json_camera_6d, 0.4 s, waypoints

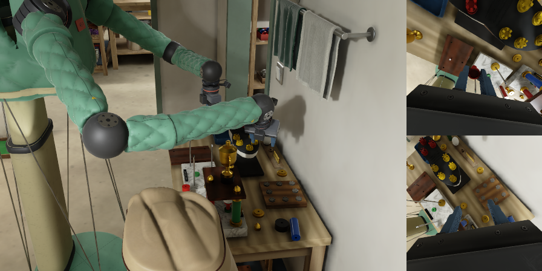R 213 19 1474, 16 52 84, 94 18 -29, 60. L 32 -71 1743, 0 88 47, 39 43 -82, 25. Base. Camera 980, 0 -89 -46
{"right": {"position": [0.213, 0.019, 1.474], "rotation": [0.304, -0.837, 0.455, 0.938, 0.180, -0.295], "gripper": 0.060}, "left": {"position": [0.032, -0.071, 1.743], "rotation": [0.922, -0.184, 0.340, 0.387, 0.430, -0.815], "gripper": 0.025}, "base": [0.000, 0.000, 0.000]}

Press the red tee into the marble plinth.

{"right": {"position": [0.223, 0.166, 1.478], "rotation": [0.012, -0.905, 0.426, 1.000, 0.015, 0.006], "gripper": 0.060}, "left": {"position": [-0.016, 0.055, 1.687], "rotation": [0.922, -0.183, 0.340, 0.386, 0.429, -0.817], "gripper": 0.000}, "base": [0.000, 0.000, 0.000]}
